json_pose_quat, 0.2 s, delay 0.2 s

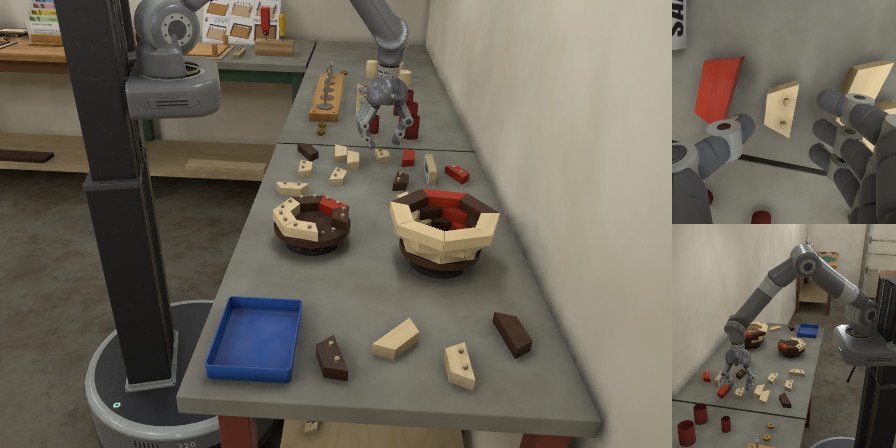R 614 67 70, -1 0 -100, -100 5 1, 55, tips 0 -40 176, 30 38 178, 0 38 178, -30 38 178. Base. Camera 153 -1326 610, 20 85 -49, 98 -22 3
{"arm": {"position": [0.614, 0.067, 0.070], "rotation": [0.004, 0.688, -0.725, -0.006], "gripper": 0.055, "thumb": [0.000, -0.040, 0.176], "index": [0.030, 0.038, 0.178], "middle": [0.000, 0.038, 0.178], "ring": [-0.030, 0.038, 0.178]}, "base": [0.000, 0.000, 0.000]}

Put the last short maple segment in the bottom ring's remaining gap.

{"arm": {"position": [0.617, 0.069, 0.070], "rotation": [0.005, 0.654, -0.756, -0.005], "gripper": 0.056, "thumb": [0.000, -0.041, 0.176], "index": [0.030, 0.039, 0.178], "middle": [0.000, 0.038, 0.179]}}
